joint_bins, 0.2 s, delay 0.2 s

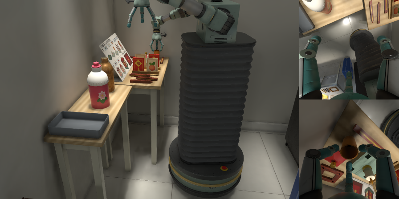R joints 58 81 -85 56 -101 78 43, 333 -720 832, 0 0 -100, 5 100 0, 56, tips 0 -37 146, 31 18 146, -31 18 146. L joints 118 22 -90 96 -105 121 -56, 448 68 1202, 0 0 -100, 0 -100 0, 142, tips 0 82 147, 71 -41 147, -71 -41 147. Torso joints 399. Base. Camera 435 1537 1465, -1 -89 -45, -100 2 -2

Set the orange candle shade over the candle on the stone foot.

127 127 128 127 129 127 127 114 128 128 128 128 128 128 128 128 128 128 128 128 128 128 128 128 255 128 128 128 128 128 128 128 128 128 128 128 128 128
